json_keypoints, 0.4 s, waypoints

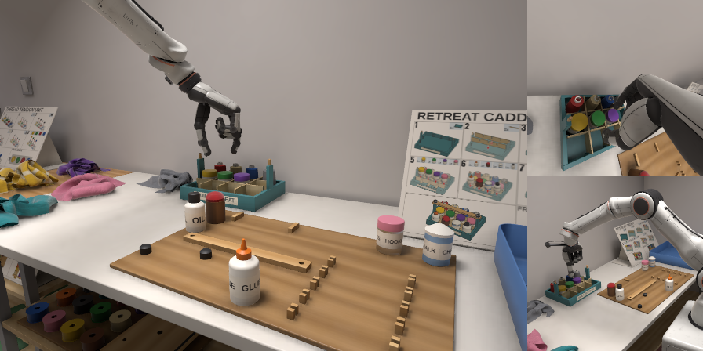R 825 -76 151, 0 -2 -100, 72 -70 1, 36, tips 22 27 176, 22 106 178, 9 62 104, -14 57 89, -30 55 83. Base. Camera -17 -573 298, 89 38 -23, 39 -92 -1
{"arm": {"points": [825.3, -73.8, 270.8, 804.7, -56.5, 150.5, 844.9, -95.5, 151.0], "thumb": [21.9, 26.7, 176.2], "index": [21.5, 106.4, 177.9], "middle": [9.0, 61.7, 104.4], "ring": [-13.9, 57.2, 89.5], "little": [-30.2, 55.3, 82.6]}, "base": [0.0, 0.0, 0.000]}

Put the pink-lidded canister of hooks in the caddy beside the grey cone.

{"arm": {"points": [766.7, -210.2, 267.0, 742.0, -198.2, 146.9, 791.1, -225.0, 147.1], "thumb": [21.3, 27.2, 176.2], "index": [21.5, 106.2, 177.9], "middle": [8.9, 62.0, 104.6], "ring": [-13.8, 57.2, 93.5], "little": [-30.3, 55.8, 84.5]}, "base": [-0.1, -0.2, 0.000]}
